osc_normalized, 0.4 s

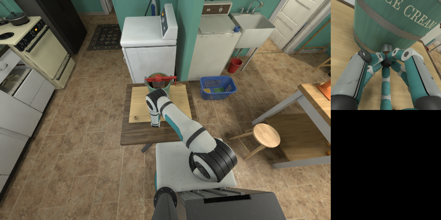R 651 189 68, 94 -16 -30, -28 -87 -41, 19, tips 0 -16 147, 17 -5 145, 10 15 147, -11 14 146, -16 -5 147. Base. Camera 8 184 1039, 50 -4 -86, -8 -100 0

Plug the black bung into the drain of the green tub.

[0.051, -0.001, 0.000, 0.000, 0.000, 0.000, 0.95, 0.000, 0.008, -0.004, 0.007, -0.009, 0.002, 0.002, -0.004, -0.006, 0.000, 0.000, 0.000, -0.001, 0.009, -0.006, 0.000, 0.000, 0.000]
